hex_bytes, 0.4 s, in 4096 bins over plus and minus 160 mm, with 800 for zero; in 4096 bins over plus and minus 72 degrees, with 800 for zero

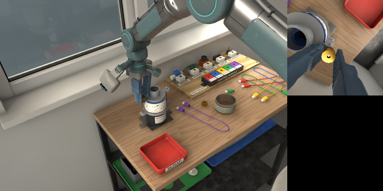R -64 634 797, -4 100 -5, -60 -6 -79, 25. Camera 783, -5 61 79, 100 8 0

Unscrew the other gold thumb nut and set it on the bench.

87A7CC805806852277FFF
